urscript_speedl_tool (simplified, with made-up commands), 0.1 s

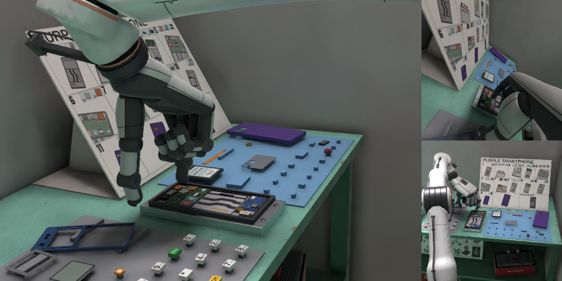R -88 274 687, -3 100 -4, 57 5 82, 55, tips 22 14 176, 22 118 178, 9 62 105, -14 57 94, -31 55 85. Base. Camera 1098, -2 30 95, 100 5 0

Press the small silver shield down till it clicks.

speedl(in_tool([0.000, 0.000, 0.000, 0.00, 0.00, 0.00]), a=5)
rq_move(110)
set_thumb([0.000, -0.059, 0.000])
set_index([0.000, 0.051, 0.000])
set_middle([0.000, 0.000, 0.000])
set_ring([0.000, 0.000, 0.000])
set_little([0.000, 0.000, 0.000])
set_base([0.000, 0.000, 0.00])
